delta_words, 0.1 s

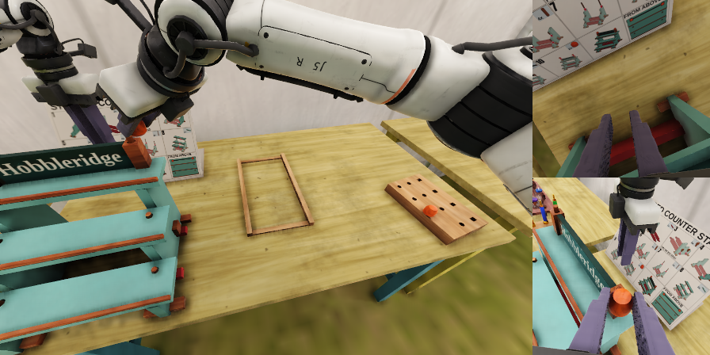R -243 174 328, -70 61 37, 46 0 89, 30. L -416 283 420, -1 100 0, 100 1 -9, 23. Base. Head 3 43. Camera 532, 0 69 73, 100 0 0

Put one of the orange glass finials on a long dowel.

R left 18 down 2 away 7 close 6 L right 0 B500500500 E500500
